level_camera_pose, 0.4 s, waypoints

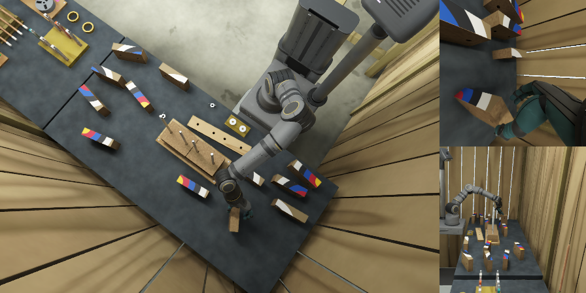R 73 1139 -40, -28 82 -50, 95 16 -28, 54, tips 13 6 105, 17 73 105, 4 73 105. Base. Camera 1296, 0 98 19, 100 0 0
R518785240472582450595516472054t500500500i500500500m500500500 B500500500

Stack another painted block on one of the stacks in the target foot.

R517788242478586453597515482054
